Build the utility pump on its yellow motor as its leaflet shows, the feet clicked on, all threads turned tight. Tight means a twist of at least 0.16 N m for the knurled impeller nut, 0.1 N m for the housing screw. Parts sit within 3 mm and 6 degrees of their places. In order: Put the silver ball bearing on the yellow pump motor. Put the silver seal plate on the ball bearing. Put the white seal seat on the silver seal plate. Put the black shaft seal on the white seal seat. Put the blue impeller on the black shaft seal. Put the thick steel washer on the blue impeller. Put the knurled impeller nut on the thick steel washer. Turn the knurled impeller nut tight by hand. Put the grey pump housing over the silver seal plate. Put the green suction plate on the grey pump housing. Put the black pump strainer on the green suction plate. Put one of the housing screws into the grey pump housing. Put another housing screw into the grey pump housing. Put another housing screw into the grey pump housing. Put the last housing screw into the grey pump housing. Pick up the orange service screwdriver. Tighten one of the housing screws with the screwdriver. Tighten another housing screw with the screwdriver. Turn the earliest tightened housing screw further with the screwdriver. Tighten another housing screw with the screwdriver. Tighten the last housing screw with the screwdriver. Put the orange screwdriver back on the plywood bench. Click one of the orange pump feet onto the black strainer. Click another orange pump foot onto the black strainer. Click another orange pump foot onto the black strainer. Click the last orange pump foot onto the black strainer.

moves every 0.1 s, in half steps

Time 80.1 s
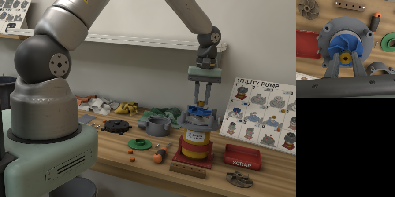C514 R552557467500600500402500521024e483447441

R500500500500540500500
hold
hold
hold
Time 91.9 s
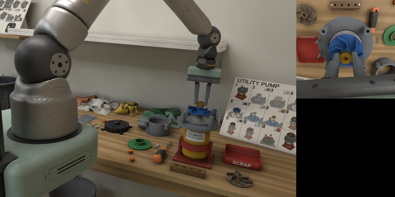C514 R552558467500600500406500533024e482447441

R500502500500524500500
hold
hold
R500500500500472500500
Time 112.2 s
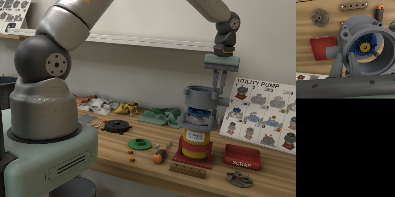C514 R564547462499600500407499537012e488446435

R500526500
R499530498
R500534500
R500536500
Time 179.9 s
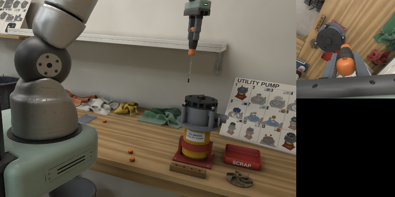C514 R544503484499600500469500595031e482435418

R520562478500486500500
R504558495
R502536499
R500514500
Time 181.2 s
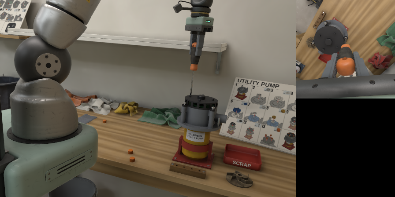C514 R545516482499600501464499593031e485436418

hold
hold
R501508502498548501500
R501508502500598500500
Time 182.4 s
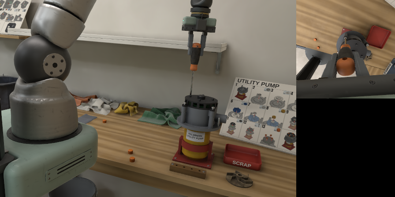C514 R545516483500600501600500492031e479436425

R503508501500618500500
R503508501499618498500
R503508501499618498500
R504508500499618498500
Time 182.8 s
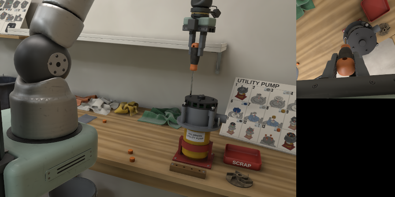C514 R546516483500600500557500418031e476437429

R504508498499618498500
R504508498499618498500
R502506499499620498500
R502506499499620498500
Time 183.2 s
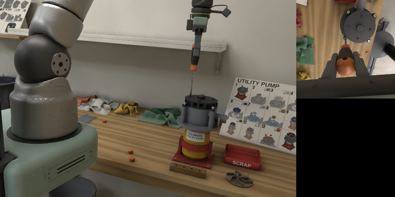C514 R546516482499600500472500404031e473438433

R499506498499618498500
R499506498499618498500
R500506500499618498500
R500506500499618498500
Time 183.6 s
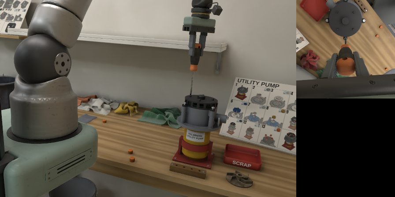C514 R545516482499600500408499461031e470439437

R500506500499618498500
R500504500499610498500
R500496500499568498500
R500486500499516498500
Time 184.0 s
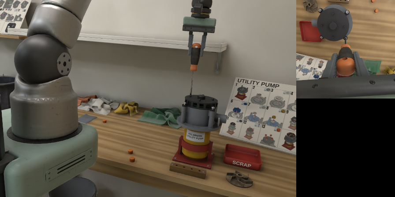C514 R545516482499600500402499522031e467440440

R502486499499456498500
R501494502500406500500
R503500501500386500500
R503500501500384500500
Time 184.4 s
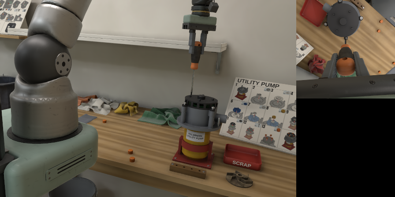C514 R546514482500600500410500456031e469438437

R501500502500382500500
R501500502500382500500
R501500502500382500500
R501500502500382500500
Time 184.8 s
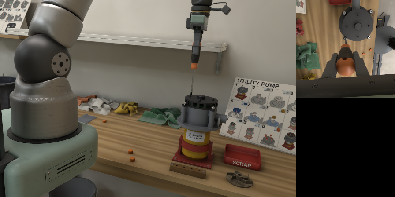C514 R546514482501600500478500402031e472437433

R499500503500382500500
R498500501500384500500e507498487
R498500501500384500500
R499500503500382500500
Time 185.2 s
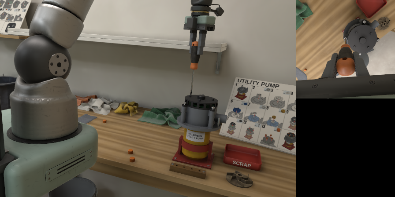C514 R546515483501600500553500415031e475437429

R500500500500382500500
R498500501500382500500
R498500501500382500500
R498500501500382500500
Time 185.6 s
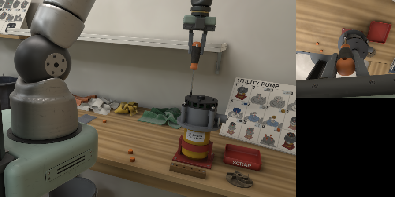C514 R546515483500600501599500488031e478436426

R497500499502382499500
R497500499502382499500
R497498499500382500500
R499500498499386498500
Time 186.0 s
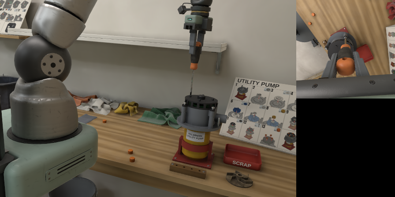C514 R545515483500600501563500577031e480436422

R499500498500406500500
R499500498500430500500
R500500500500460500500
hold
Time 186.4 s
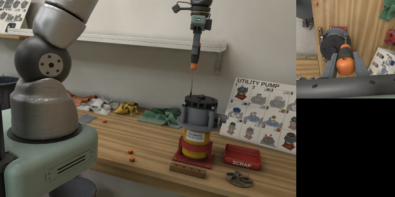C514 R545515482499600501524499597031e482436420

hold
hold
R500508500500500500500
R500516500500504500500
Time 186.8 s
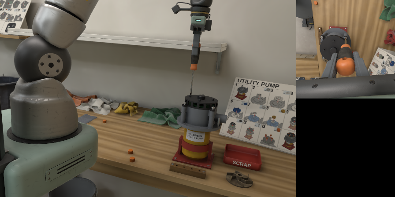C514 R545516482499600501524499597031e482436420

R500512500500526500500
R500506500500554500500
R501506502500584500500
R501506502500608500500
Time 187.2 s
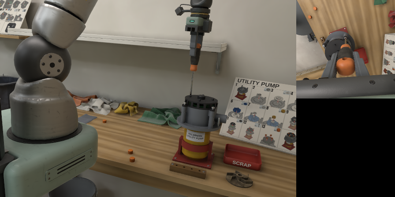C514 R545516483500600501567499574031e481436422

R501506502500618500500
R503506501500618500500
R504506503500620500500
R503506501500620500500
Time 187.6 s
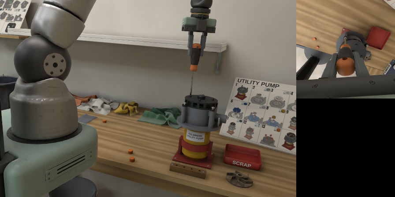C514 R545516483500600501600500495031e479436425

R503506501499618498500
R503506501499620498500
R504506500499620498500
R504506498501620497500e482502523
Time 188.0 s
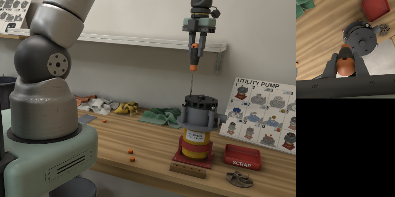C514 R546516483500600500558500419031e476437429

R504506498501618497500
R502506499499620498500
R504506498499620498500
R501506497499620498500
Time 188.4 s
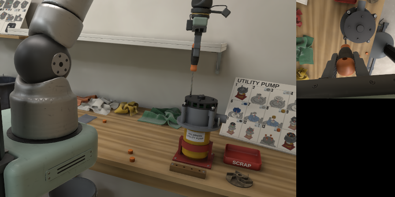C514 R546516482500600500484500401031e473437433

R501506497499620498500
R501506497499620498500
R501506497497620499500
R499506498497618499500
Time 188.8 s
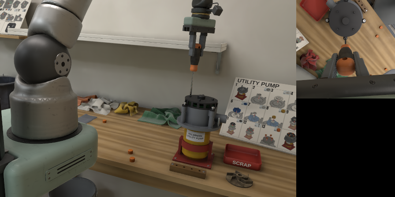C514 R546516482499600500408499460031e470439437

R499506498497618499500
R499504498497612499500
R500496500497572499500
R500486500497518499500
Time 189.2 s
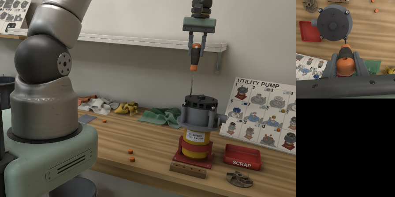C514 R545516482499600500403499523031e467440441

R501486497499454498500
R502494499500406500500
R503500501500388500500
R501500502500384500500
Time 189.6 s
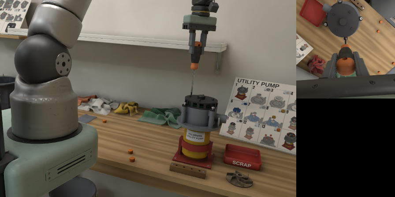C514 R546515482500600499410499456031e469439437

R501500502500382500500
R501500502500382500500
R501500502500384500500e509496486
R501500502500382500500
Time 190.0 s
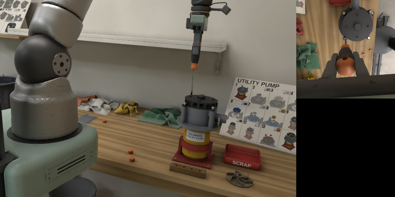C514 R546515482501600499478500402031e472437433

R499500503500382500500
R501500502500382500500
R498500501500382500500
R498500501500384500500
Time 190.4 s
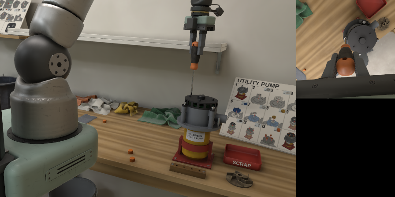C514 R546515483501600500563499422031e474436429

R498500501500382500500
R498500501500382500500
R498500501500382500500
R498498501500382500500
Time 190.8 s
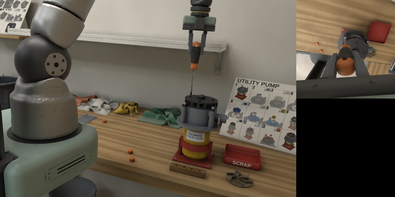C514 R545515483500600501600500500031e477436426

R498500501500382500500
R499500498500384500500
R499500498502384499500
R499500498502386499500
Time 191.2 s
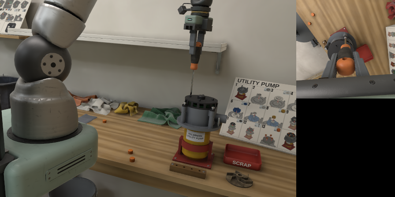C514 R545515483500600502563499577031e480436422

R497500499500404500500
R499500498500430500500
R500500500500462500500
R500500500500486500500
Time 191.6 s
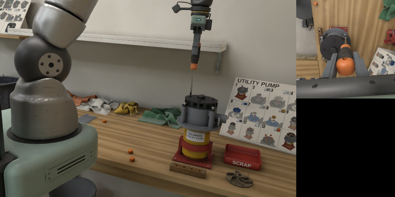C514 R545515482499600501524499597031e482436420

R500500500
hold
hold
hold
R498508501499500498500
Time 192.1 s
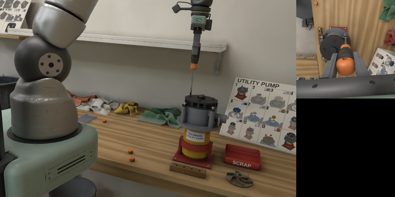C514 R545515482499600501524499597031e482436420

R498514501499504498500
R498510501500526500500
R500504500500556500500
R501506502500586500500
